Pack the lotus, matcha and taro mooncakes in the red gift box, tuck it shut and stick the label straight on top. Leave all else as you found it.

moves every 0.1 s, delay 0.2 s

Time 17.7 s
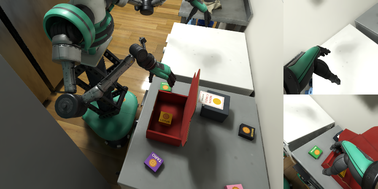C552 R522647383500600509600500495078t515500625i521593625m504593626r487594621l473594608e429633343 L587627474501600500405501530096t515512623i521394624m504394625r488393622l472396602e519628535

B506513414
B505513415
B505512417
B505511421
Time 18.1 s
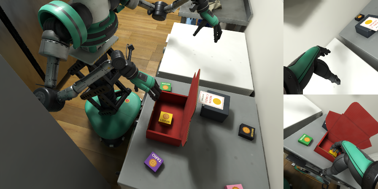C552 R504647368502600509595500470078t515500625i521593625m504593626r487594621l473594608e404633352 L590627440501600500415501552096t515512623i521394624m504394625r488393622l472396602e539628516

B505511425
B504510430
B504510435
B504509442
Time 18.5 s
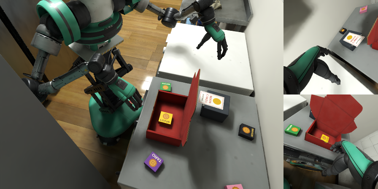C552 R485647358504600508587500450078t515500625i521593625m504593626r487594621l473594608e384633365 L585627410501600500428501570096t515512623i521394624m504394625r488393622l472396602e552628495

B503508449
B502506458
B502505466
B502503475
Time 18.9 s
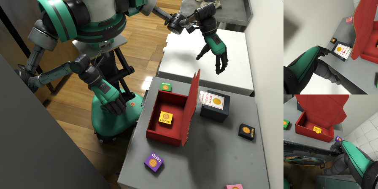C552 R472647354505600507578500438078t515500625i521593625m504593626r487594621l473594608e373633376 L578627390501600500440501580096t515512623i521394624m504394625r488393622l472396602e558628479

B501502483
hold
hold
hold
